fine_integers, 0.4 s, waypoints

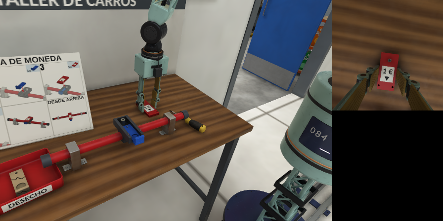R 463 -601 848, 0 0 -100, -100 1 0, 55. Base. Camera 980 128 1420, -55 -63 -55, -80 59 12
46261,-60134,84819,22086,-22293,-9,5523,0,0,0

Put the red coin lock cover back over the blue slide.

46267,-60176,85686,22086,-22293,-10,4549,5,0,0
